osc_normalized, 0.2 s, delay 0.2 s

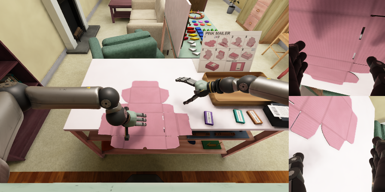R 616 -231 914, 36 70 -61, 64 29 71, 126, tips 0 -76 145, 23 74 147, 0 74 147, -23 74 147. L 448 63 861, 37 -17 -91, 6 99 -16, 119, tips 0 69 145, 23 -67 147, 0 -67 147, -23 -67 147. Base. Head 0 52. Camera 130 -1 1484, 62 0 -79, 0 -100 0

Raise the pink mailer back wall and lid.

[0.100, -0.028, -0.051, 0.149, 0.077, -0.118, -1.00, 0.000, 0.000, 0.000, 0.000, 0.000, 0.000, 0.000, 0.000, 0.000, 0.000, 0.000, 0.000, -0.192, -0.167, -0.038, 0.066, 0.023, 0.029, -0.89, 0.000, 0.000, 0.000, 0.000, 0.000, 0.000, 0.000, 0.000, 0.000, 0.000, 0.000, 0.000, 0.000, 0.000, 0.000, 0.000, 0.000]
